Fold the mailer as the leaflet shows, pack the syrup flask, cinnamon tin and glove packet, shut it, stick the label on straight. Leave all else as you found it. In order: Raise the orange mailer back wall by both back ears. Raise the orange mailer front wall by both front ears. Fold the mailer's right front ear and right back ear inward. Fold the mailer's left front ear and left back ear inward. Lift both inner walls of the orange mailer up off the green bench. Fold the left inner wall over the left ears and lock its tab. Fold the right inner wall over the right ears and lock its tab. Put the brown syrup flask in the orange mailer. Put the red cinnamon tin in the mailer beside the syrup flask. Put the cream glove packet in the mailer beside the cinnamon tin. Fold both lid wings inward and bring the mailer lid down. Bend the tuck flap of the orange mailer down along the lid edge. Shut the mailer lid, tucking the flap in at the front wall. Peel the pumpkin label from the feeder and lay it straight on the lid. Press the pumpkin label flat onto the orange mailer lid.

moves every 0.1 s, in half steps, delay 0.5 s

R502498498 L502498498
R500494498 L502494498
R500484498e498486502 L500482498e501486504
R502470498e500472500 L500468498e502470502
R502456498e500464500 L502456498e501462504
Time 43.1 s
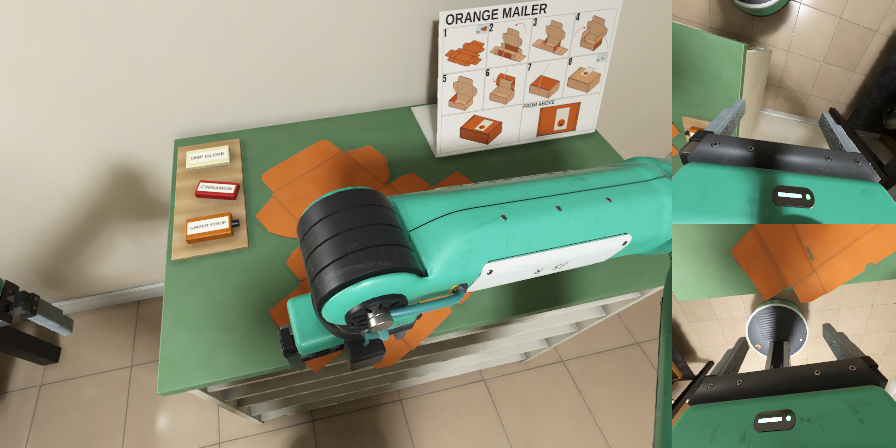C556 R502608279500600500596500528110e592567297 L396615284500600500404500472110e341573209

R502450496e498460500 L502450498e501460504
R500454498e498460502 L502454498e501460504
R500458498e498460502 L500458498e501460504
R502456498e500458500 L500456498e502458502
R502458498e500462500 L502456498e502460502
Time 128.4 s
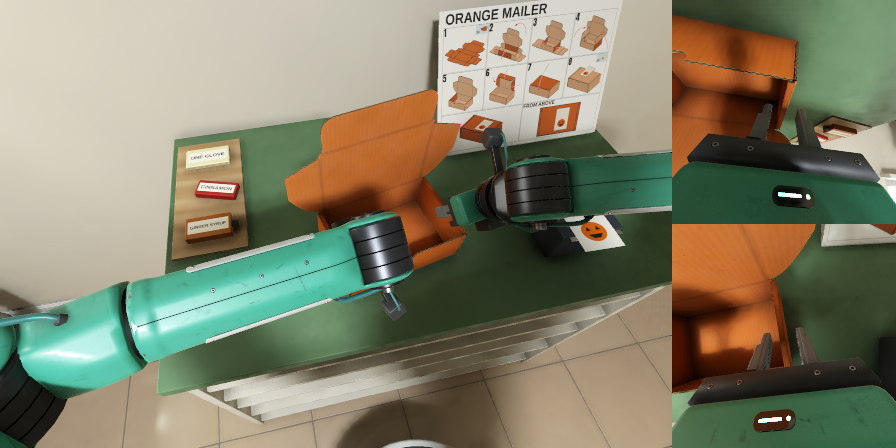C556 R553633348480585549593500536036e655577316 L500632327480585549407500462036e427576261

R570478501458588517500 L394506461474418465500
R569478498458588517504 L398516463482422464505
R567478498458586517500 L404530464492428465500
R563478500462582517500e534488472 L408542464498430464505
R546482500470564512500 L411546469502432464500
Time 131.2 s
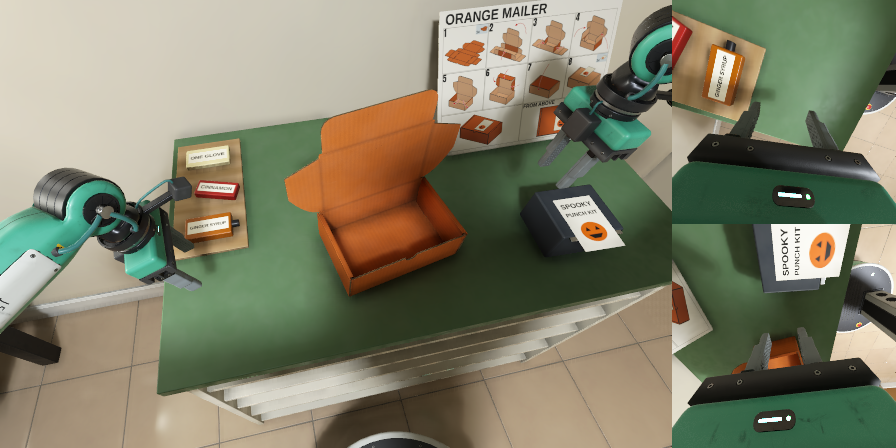C556 R589612349486599496526500403040e670566295 L437636325526596509534500406068e383585234

hold
hold
hold
hold
hold
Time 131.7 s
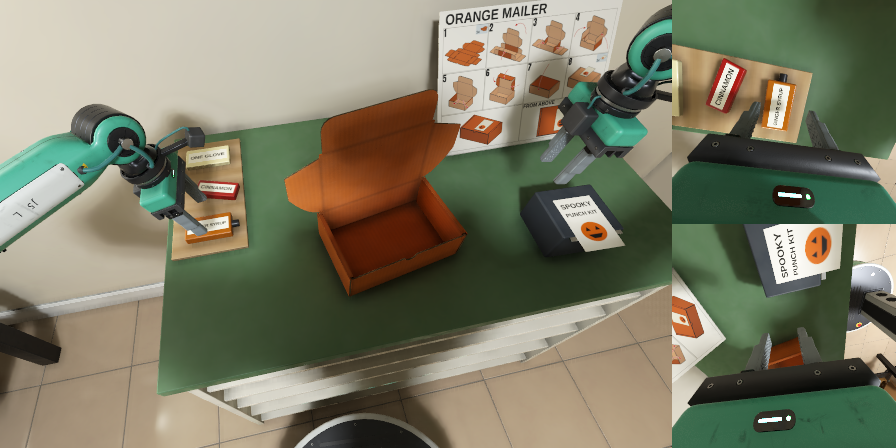C556 R590612351486599498512500401040e663566285 L436637349527596505520500402068e369585267

hold
hold
hold
hold
L498516502
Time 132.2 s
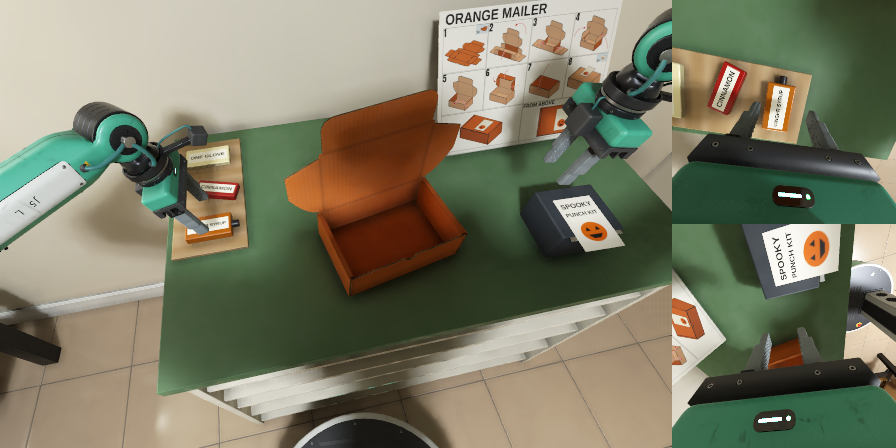C556 R591612351486599498512500401040e663566285 L437636349527596505520500402068e369585268

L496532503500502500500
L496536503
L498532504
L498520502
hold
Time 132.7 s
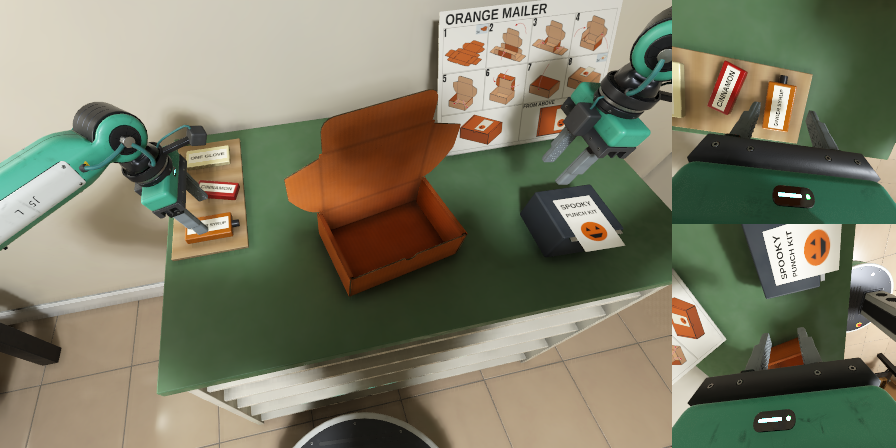C556 R590612351486599498512500401040e663566285 L437636349527596505520500402068e369585268

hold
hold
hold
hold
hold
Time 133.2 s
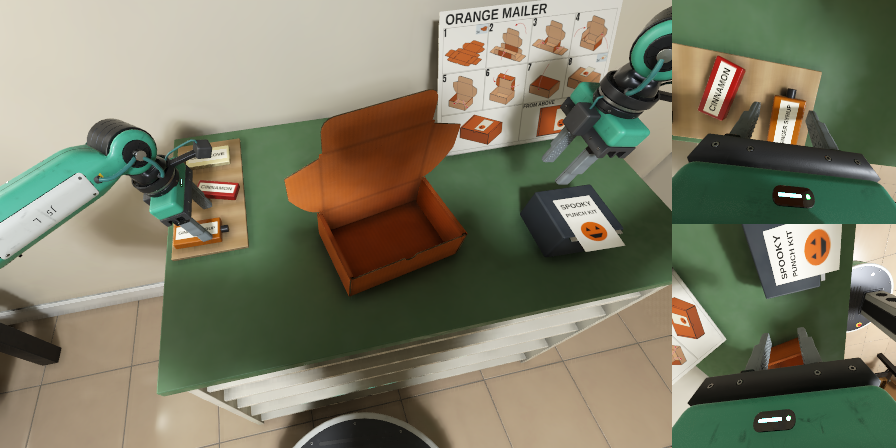C556 R590612351486599498512500401040e663566285 L436645350527596505519500402068e371588268

hold
L487492490500502500500
L474490483
L468496480
L472504482500502500500
L483504490
L495502495
hold
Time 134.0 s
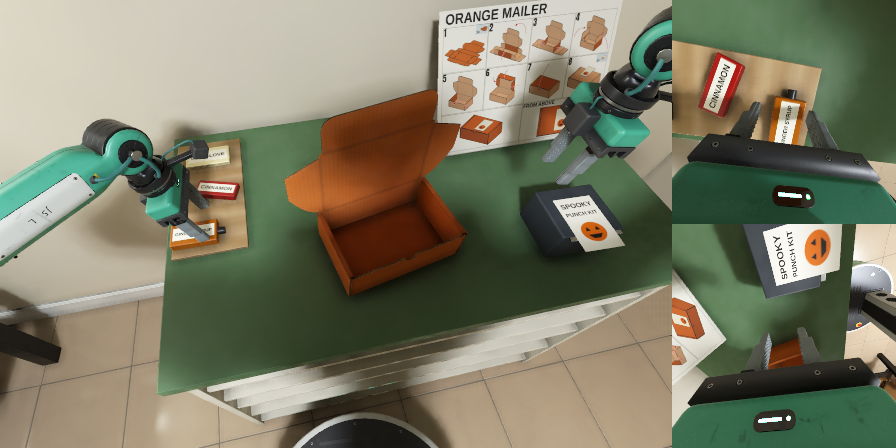C556 R590612351486599498512500401040e663566285 L434644349527596505518500402068e370587267

hold
hold
hold
L500500498
L500506498
L500510498
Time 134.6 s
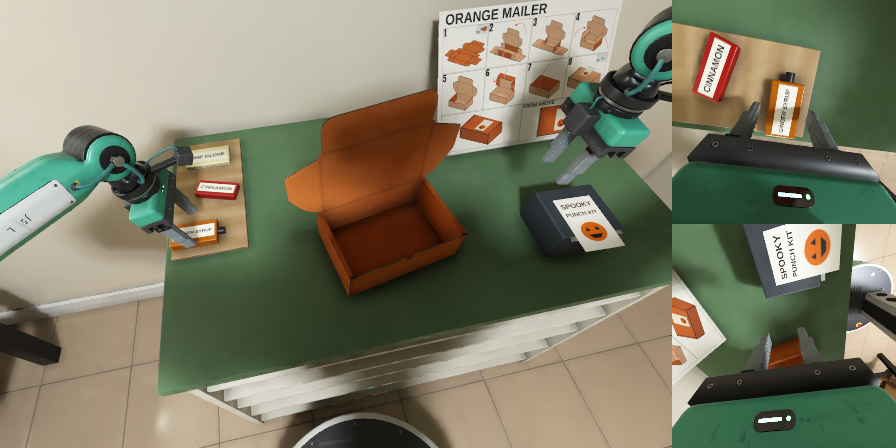C556 R590612351486599498512500401040e663566285 L429644346527596505518500402068e367586263

L500510498
L500510498
L500508498
L500508498
L500510498
L500510498
L500508498
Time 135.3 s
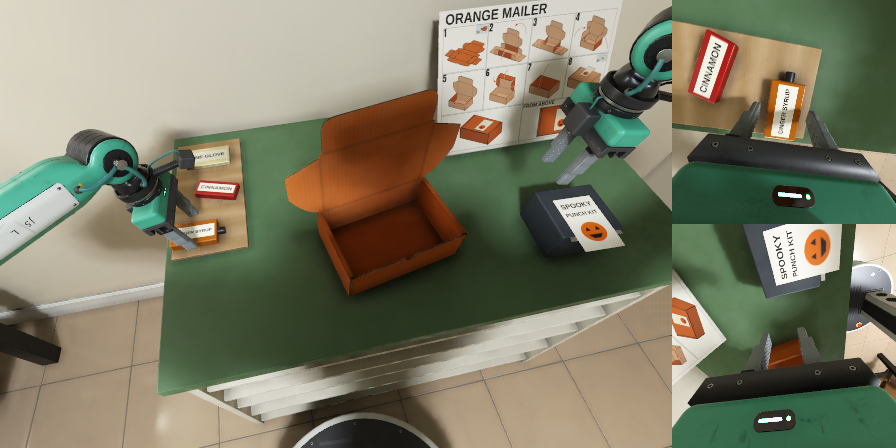C556 R590612351486599498512500401040e663566285 L429646346527596504517500402068e367587263

L500506498
hold
hold
L500498498500500500495
hold
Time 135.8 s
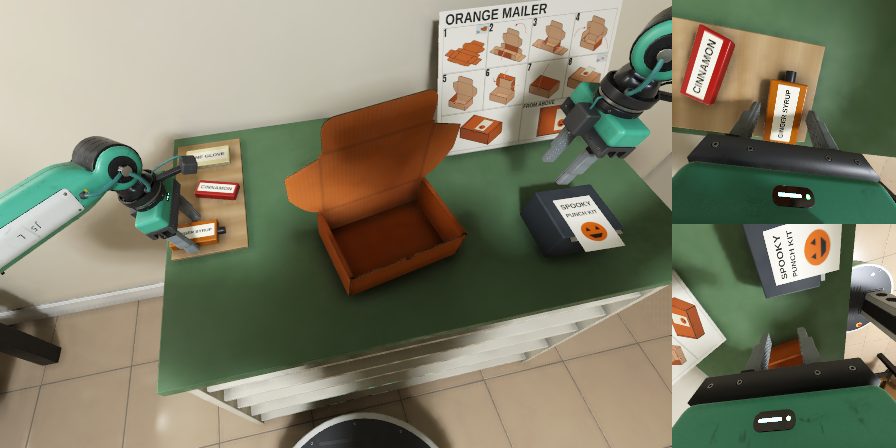C556 R590612351486599498512500401040e663566285 L429650346527596505518500402068e368588262

L500498498502500500495
hold
L498498498500500500495
hold
L500498498500500500495
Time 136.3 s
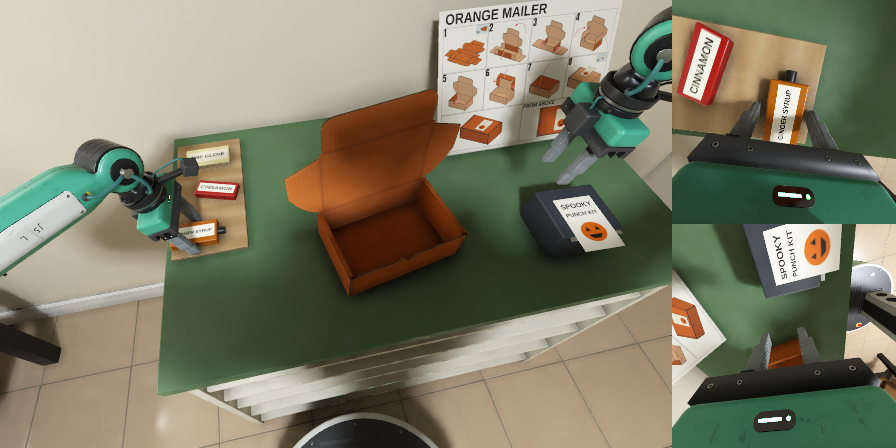C556 R590612351486599498512500401040e663566285 L429651346527596504518500402064e368588262

hold
L500498498500500500495
hold
hold
hold
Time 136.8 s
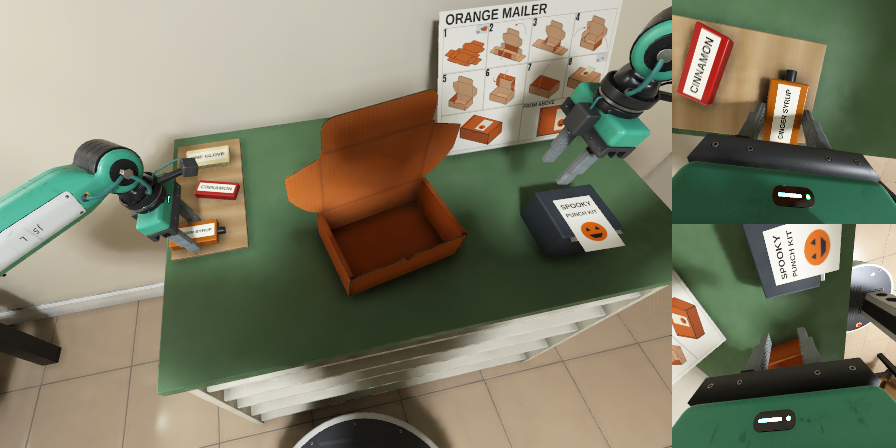C556 R590612351486599498512500401040e663566285 L429651346527596505518500402054e368588262

L500484498
L502468498
L509448493500492500500
L520434486500482500500
L540438473500462500500
L559454461500444500500
L570462454502434498500
L575466451502430498500
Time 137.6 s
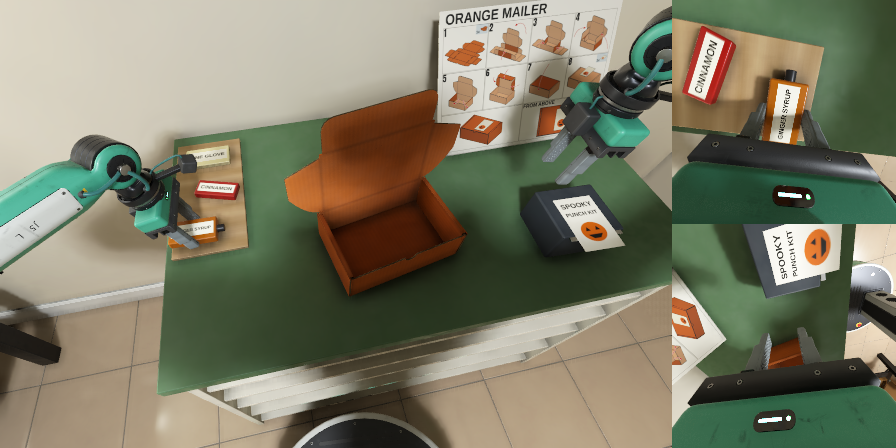C556 R590612351486599498512500401040e663566285 L429648346527596505518500402052e367587262

L577470451500428500500
L576474455498426500500e527514546
L579480461500426498500
L581484466500426498500
L583488466500426500500
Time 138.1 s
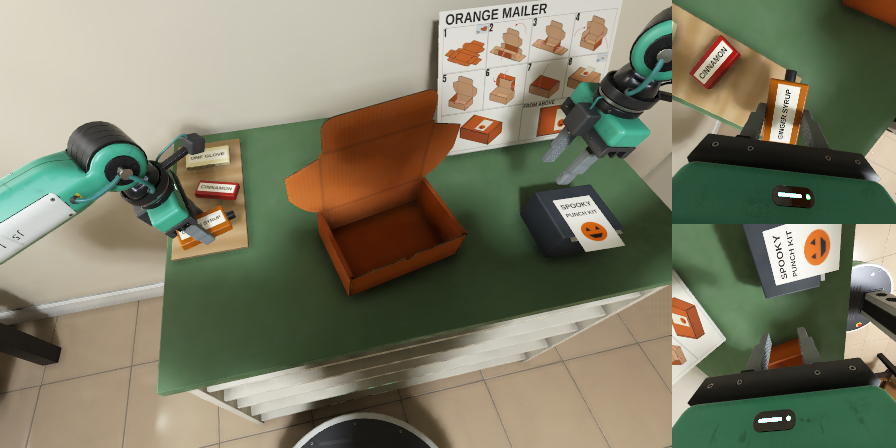C556 R590612351486599498512500401040e663566285 L441633338523596516555501417052e366584261

L583488468500428500500e588534589
L582486470500430500500e589506594
L584488474500434500500e591472598
L586494490500448498500e591448592
L589498513500468498500e589436581
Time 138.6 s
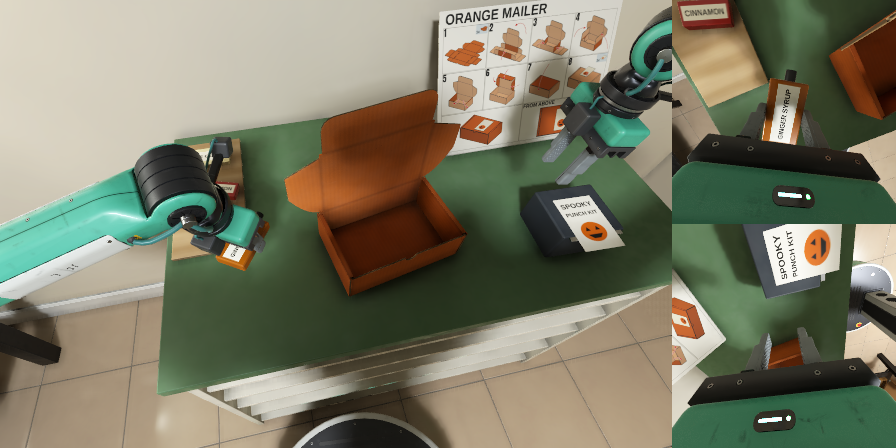C556 R590612351486599498512500401040e663566285 L463627327508596527596500471052e375590274

L591504531500484498500e588436569
L593508544e592460556
L595508550e594488542
L597508550
L597508550
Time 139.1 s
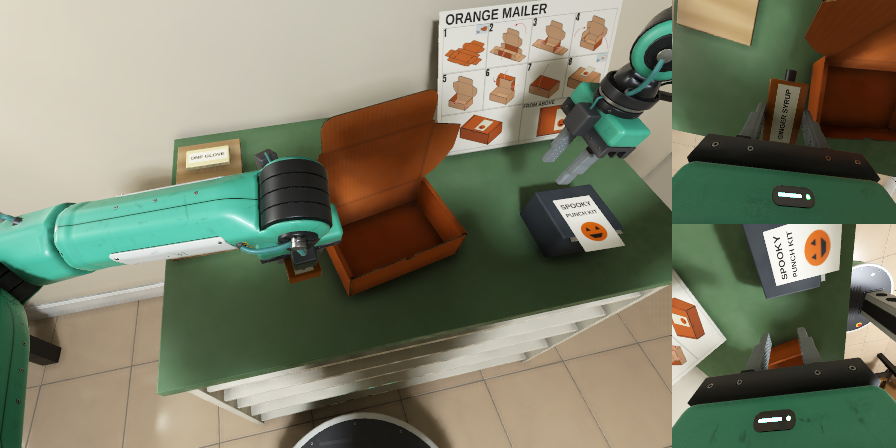C556 R590612351486599498512500401040e663566285 L487625321491596526595500532052e400588299

L595508548
L593508548
L589508545
L568506537
L545502524
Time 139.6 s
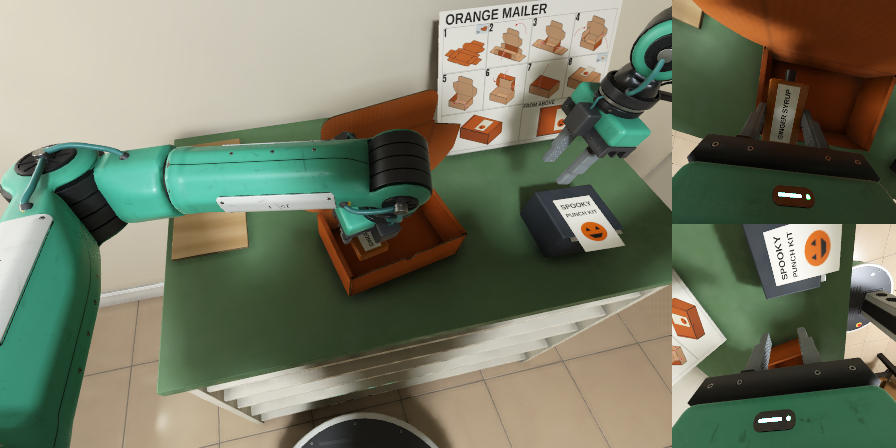C556 R591612351486599498512500401040e663566285 L513627333489596525592501539052e426579314

L519500510
L504500502
hold
hold
hold
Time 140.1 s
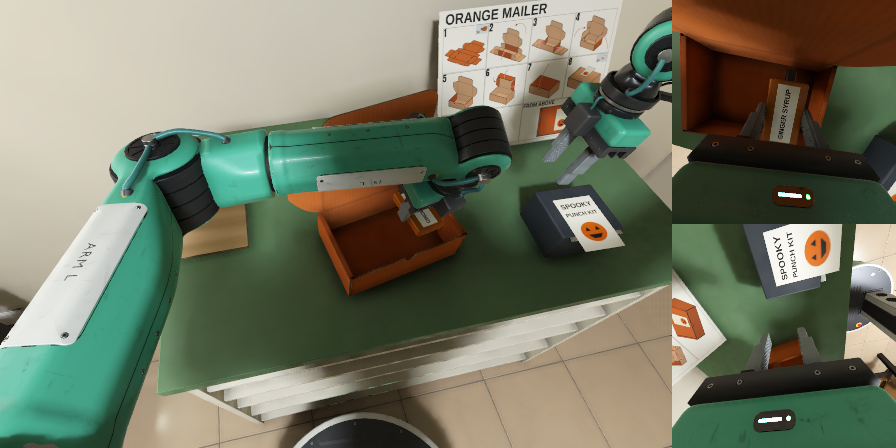C556 R591612351486599498512500401040e663566285 L538630345489596525592501539052e451579318

hold
L497516496500502500500
L495538495
L495560495
L496570498
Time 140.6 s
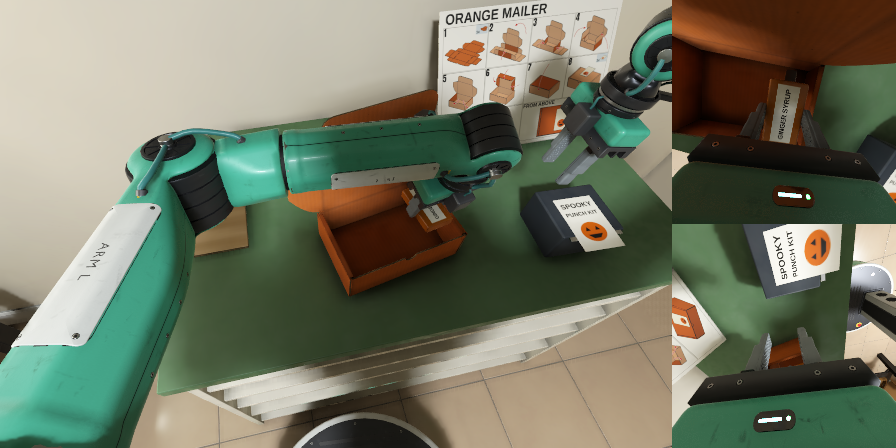C556 R590612351486599498512500401040e663566286 L541630347490596525592500538052e453579318

L497564496500502500500
L499550496
L498536498
L498522498
L498508498
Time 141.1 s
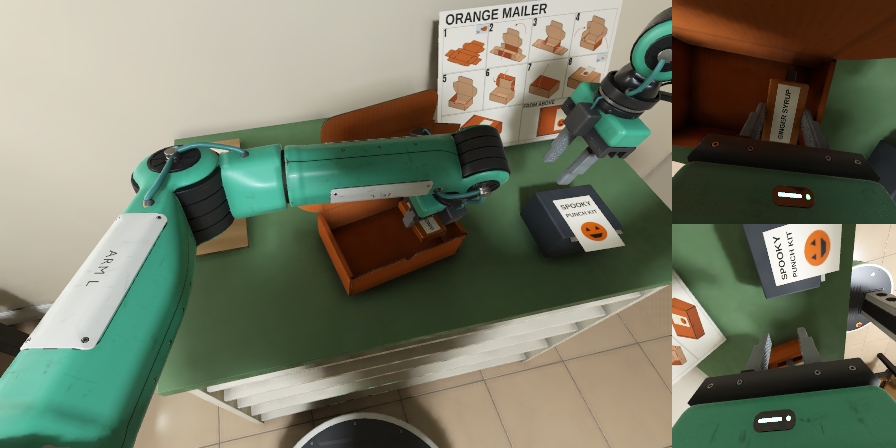C556 R591612351486599498512500401040e663566285 L540641346490596525593500538052e453583317

hold
hold
L498498498
hold
hold
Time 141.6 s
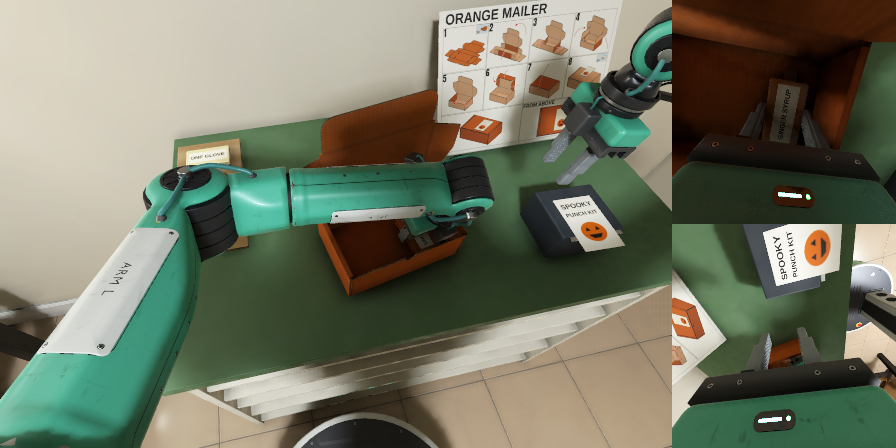C556 R590612351486599498512500401040e663566285 L540652346490596525593500537052e453590315

hold
L498498498500500500510
L498498498500500500505
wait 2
L498494498
L498484498
L496466498
L492436497
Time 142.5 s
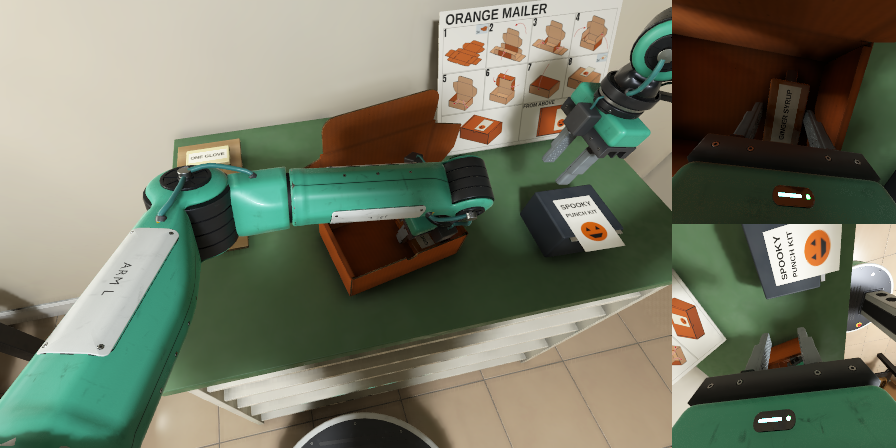C556 R591612351486599498512500401040e663566285 L540652346490596525593500537056e454590315

L487410492
L477396487
L458406479
L430440463
L405470452
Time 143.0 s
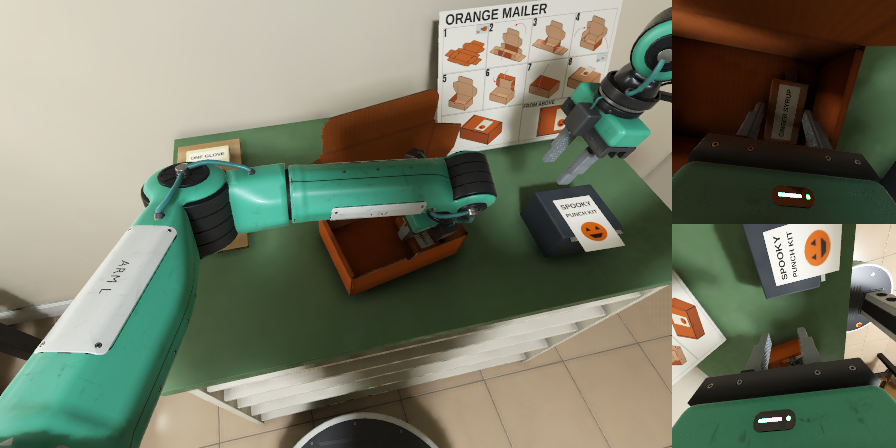C556 R591612351486599498512500401040e663566285 L540648346490596525593500537057e453588316

L390490444e395476485
L385498439e388466478
L383500437
L385500439
L386502444498504502500
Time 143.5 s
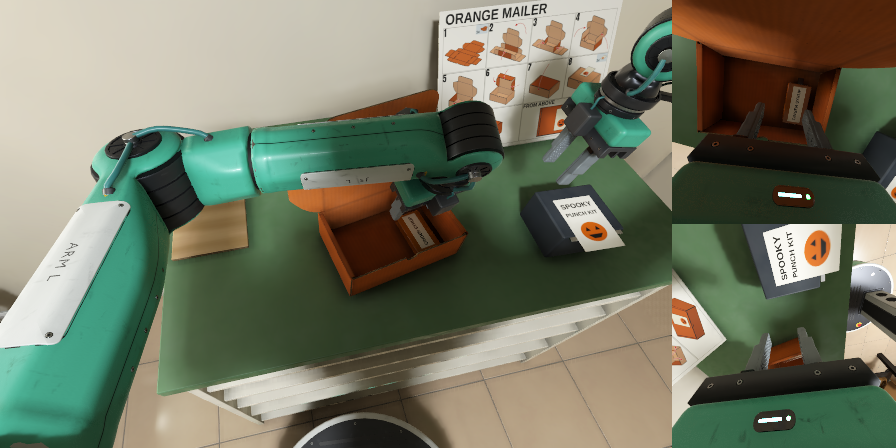C556 R591612351486599498512500401040e663566285 L530625341490596526593500537057e442578318

L391504456498514502500
L400506480500534500500
L409508501500554500500e395478419
L417510516498568502500
L422510525498574500500
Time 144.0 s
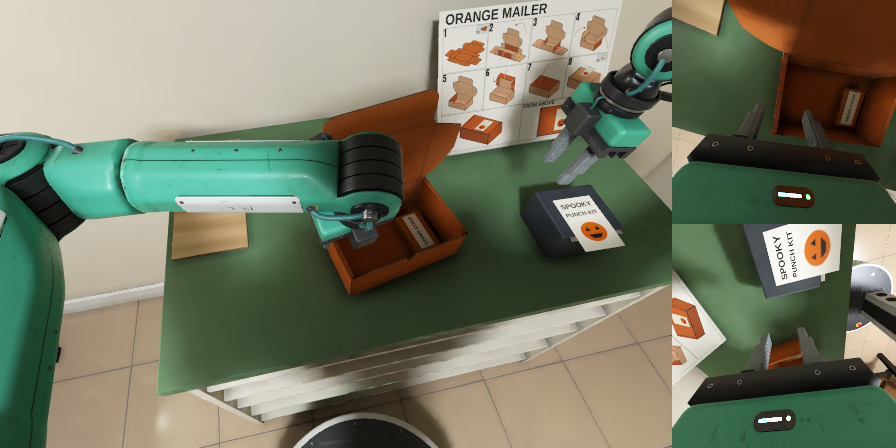C556 R591612351486599498512500401040e663566285 L500624326490596526593500537057e411573310

L422512529500578500500
L424510529500578500500
L425510535500578500500
L431512550500576500500e471488456
L439514571500574500500e497494494
